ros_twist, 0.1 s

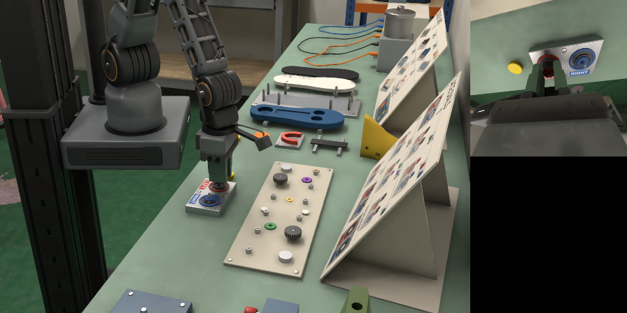R 288 -264 903, 0 0 -100, -27 -96 0, 19. Base. Camera 344 -1276 1469, -2 89 -46, 100 2 -1

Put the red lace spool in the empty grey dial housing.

twist: {linear: {x: 0.005, y: -0.007, z: -0.023}, angular: {x: 0.00, y: 0.00, z: 0.00}}
gripper: {position: 0.011}
cmd_vel: {linear: {x: 0.000, y: 0.000}, angular: {z: 0.00}}
